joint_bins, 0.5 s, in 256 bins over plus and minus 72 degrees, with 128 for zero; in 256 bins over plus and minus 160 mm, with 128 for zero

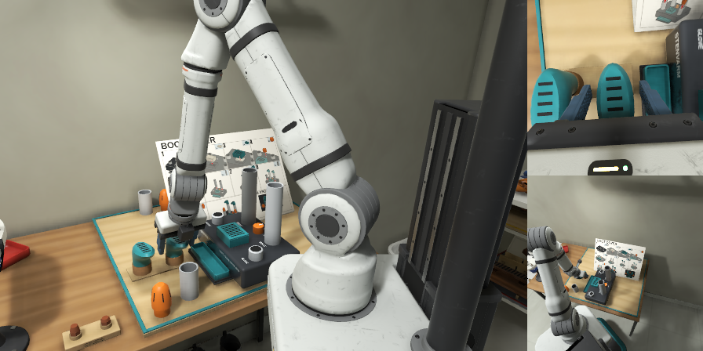R joints 33 29 140 -136 17 -18, 391 -266 73, 22 -38 -90, -86 -50 0, 69. Torso joints 528. Base. Camera 228 565 574, -6 -94 -35, -100 5 3

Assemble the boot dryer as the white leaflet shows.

128 128 128 129 128 127 80 128 128 128 128
